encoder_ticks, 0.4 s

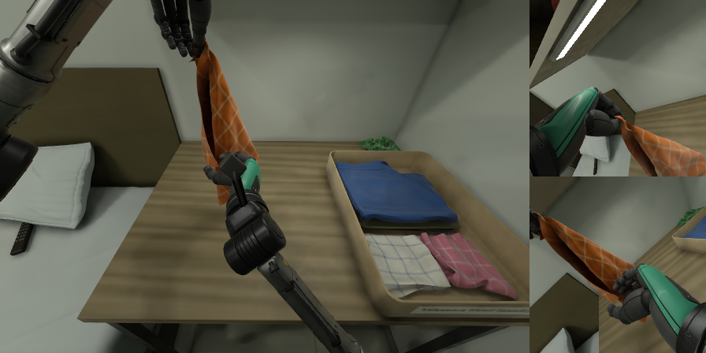R joints 21 1 -47 122 -34 -61 118, 503 100 1018, 61 77 -21, 78 -62 0, 28, tips 15 25 124, 21 68 125, 4 69 125, -13 69 122, -27 71 110. L joints 98 25 -53 101 27 -114 62, 577 115 1218, 39 12 -91, -85 -34 -41, 0, tips 12 -46 123, 21 -53 126, 2 -50 125, -13 -47 122, -28 -49 110. Torso joints 224. Base. Head 0 32. Camera 155 0 1283, 76 0 -65, 0 -100 0
2288,2061,1513,3435,1664,1352,3387,28,15,25,124,21,68,125,4,69,125,-13,69,122,-27,71,110,3163,2329,1446,3201,2361,756,2758,0,12,-46,123,21,-53,126,2,-50,125,-13,-47,122,-28,-49,110,224,0,0,2048,2048,2413

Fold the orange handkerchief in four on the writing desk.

2341,2065,1488,3385,1665,1343,3437,28,15,25,124,21,68,125,4,69,125,-13,69,122,-27,72,110,3163,2328,1446,3201,2360,755,2759,0,20,-79,103,19,-31,115,5,-40,119,-13,-47,122,-28,-49,110,224,0,0,2048,2048,2413
